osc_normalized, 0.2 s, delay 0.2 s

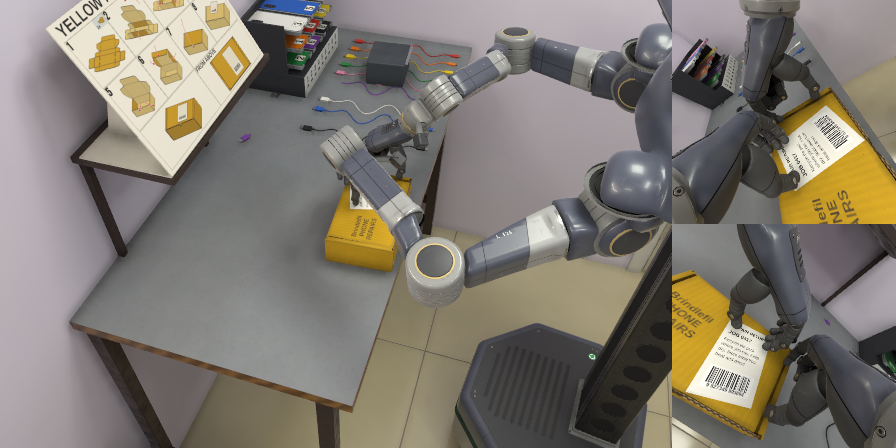R 551 27 84, 0 0 -100, 97 24 0, 42, tips 15 6 124, 15 84 125, 6 43 70, -10 40 63, -22 40 57. L 575 109 85, 0 2 -100, -31 95 2, 41, tips 15 -19 124, 21 -76 125, 4 -74 125, -12 -75 121, -27 -77 109. Base. Camera 184 1000 1005, 31 -62 -73, -90 -43 -2

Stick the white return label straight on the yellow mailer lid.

[0.000, 0.000, 0.000, 0.000, 0.000, 0.000, 0.43, 0.006, 0.016, 0.000, 0.006, -0.020, -0.001, 0.000, 0.000, 0.000, 0.000, 0.000, 0.000, 0.000, 0.000, 0.000, 0.010, 0.012, 0.001, 0.012, -0.005, -0.073, 0.14, 0.000, 0.000, 0.000, 0.006, 0.004, 0.000, 0.000, 0.000, 0.000, 0.000, 0.000, 0.000, 0.000, 0.000, 0.000, 0.000, 0.000, 0.000]
